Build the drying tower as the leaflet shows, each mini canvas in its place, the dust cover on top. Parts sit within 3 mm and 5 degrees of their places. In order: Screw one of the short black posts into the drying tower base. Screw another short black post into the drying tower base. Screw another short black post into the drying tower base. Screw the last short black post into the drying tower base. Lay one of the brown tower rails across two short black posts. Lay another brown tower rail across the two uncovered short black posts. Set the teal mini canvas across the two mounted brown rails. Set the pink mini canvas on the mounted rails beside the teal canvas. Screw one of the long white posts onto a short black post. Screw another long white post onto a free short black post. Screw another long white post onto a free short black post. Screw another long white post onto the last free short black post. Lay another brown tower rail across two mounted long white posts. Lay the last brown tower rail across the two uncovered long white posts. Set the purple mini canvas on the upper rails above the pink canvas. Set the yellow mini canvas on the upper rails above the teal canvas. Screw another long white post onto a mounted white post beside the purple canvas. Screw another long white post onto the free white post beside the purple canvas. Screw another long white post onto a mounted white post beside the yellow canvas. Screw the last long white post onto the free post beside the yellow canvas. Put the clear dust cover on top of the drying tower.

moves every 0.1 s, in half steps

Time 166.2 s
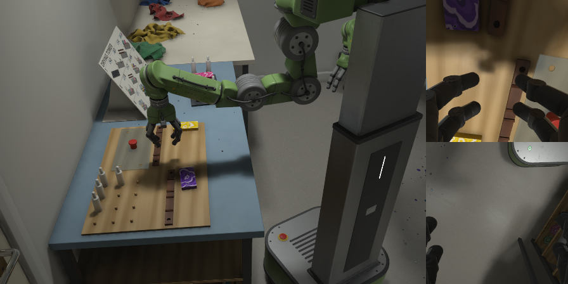C536 R637719649500600500411500454126t518426647i518574647m482574647r482426647e642685577 L447699520500600506401501484038t518527647i518473647m482473646r482527646e520659528

L502512357492512503500e489490457
L512512359490512502500
L522518366493510501500
L528526378494508499500
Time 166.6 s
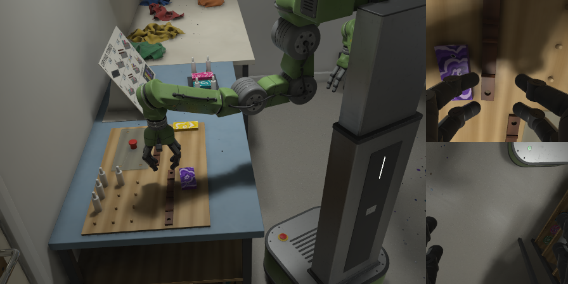C536 R637719649500600500411500454126t518426647i518574647m482574647r482426647e642685577 L449702492500600502400500492038t518527647i518473647m482473646r482527646e518657519

L522534413496506500500e507510472
L515540450e509516486
L508528479e506514496
Le503508499
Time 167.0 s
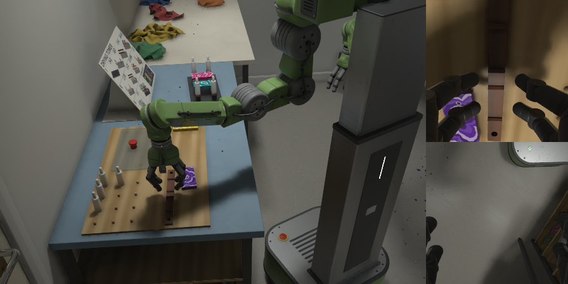C536 R637719648500600500411500454126t518426647i518574647m482574647r482426647e642685577 L452709479501600501400501495038t518527647i518473647m482473646r482527646e519660514

hold
hold
hold
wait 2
L504498502
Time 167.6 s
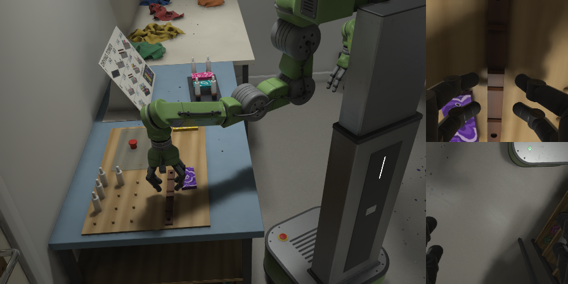C536 R637719649500600500411500454126t518426647i518574647m482574647r482426647e642685577 L452709479500600500400500495038t518527647i518473647m482473646r482527646e519660514

hold
hold
L502498501
hold
L502504501
